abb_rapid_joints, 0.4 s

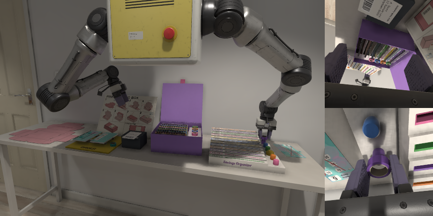R joints 43 54 -78 63 76 -50 12, 482 -500 878, 7 0 -100, 2 100 0, 35. L joints -17 38 5 135 59 -97 -48, 290 291 1073, 9 -38 -92, 97 24 0, 94. Torso joints 648. Base. Camera -679 -203 1253, 95 26 -20, 26 -96 0
T_ROB_R: MoveAbsJ [42.7,53.7,-78.3,62.9,75.8,-49.9,12.5], vmax, fine, tool0;
T_ROB_R: g_MoveTo 35.0;
T_ROB_L: MoveAbsJ [-17.3,37.6,5.5,135.3,58.9,-96.8,-47.6], vmax, fine, tool0;
T_ROB_L: g_MoveTo 93.6;
Set_torso [647.8];
Set_base [0.0,0.0,0.0];

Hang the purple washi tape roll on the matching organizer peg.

T_ROB_R: MoveAbsJ [41.2,50.2,-77.8,56.8,76.9,-47.9,9.2], vmax, fine, tool0;
T_ROB_R: g_MoveTo 29.1;
Set_base [0.0,0.1,0.0];
